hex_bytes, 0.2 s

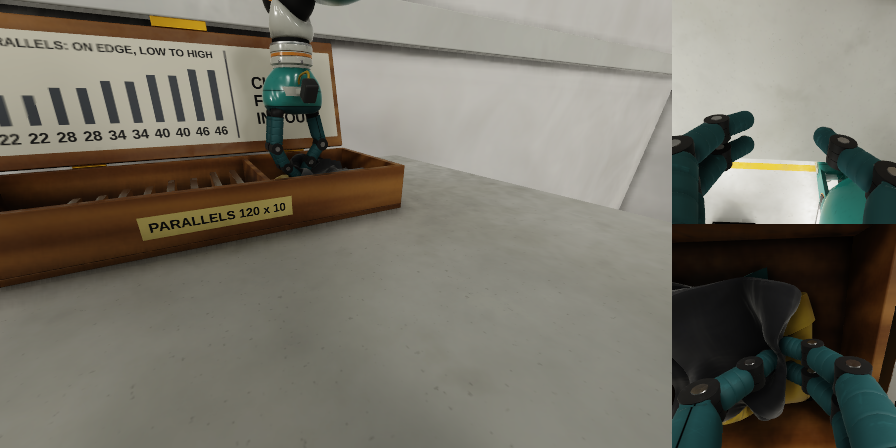R -66 105 460, -1 100 0, -88 -1 -47, 0, tips 0 -13 145, 12 4 146, -12 4 147. L -379 -25 -39, 0 100 1, 88 -1 47, 49, tips 0 33 145, 12 -32 147, -12 -33 146. Base. Head -28 24. Camera 161, 0 41 91, 100 0 0

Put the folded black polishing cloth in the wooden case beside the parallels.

80080F81A800800800FFF8008008008008008008008008008008008008008008009B7800800800800800800800800800800800800800800
